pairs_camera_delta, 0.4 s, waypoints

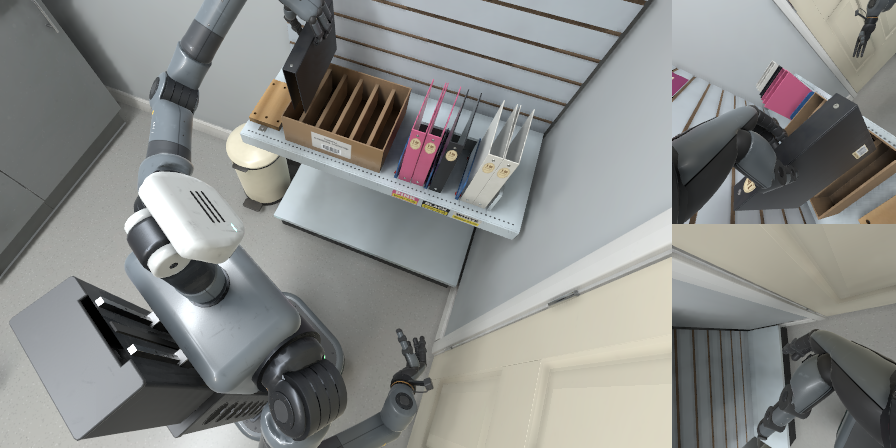R 212 327 1107, -9 -82 56, 60 40 69, 96, tips 17 -13 122, 29 106 123, 6 107 125, -18 107 121. L -65 -462 938, 11 20 97, -90 -40 18, 30, tips 17 -23 123, 26 -69 124, 6 -69 124, -14 -68 121. Base. Camera 1752, 0 -41 -91

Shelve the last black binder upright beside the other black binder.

R: position x=+0 y=+0 z=+0 | L: position x=+55 y=+26 z=-79 rotation rx=+23.3 ry=+8.9 rz=-4.2 grip=-15 thumb thumb_x=+4 thumb_y=-35 thumb_z=-13 index index_x=-2 index_y=+21 index_z=-7 middle middle_x=+0 middle_y=+10 middle_z=-4 ring ring_x=+0 ring_y=+6 ring_z=-2 | base forward=+0 left=+0 turn_left=+0.0
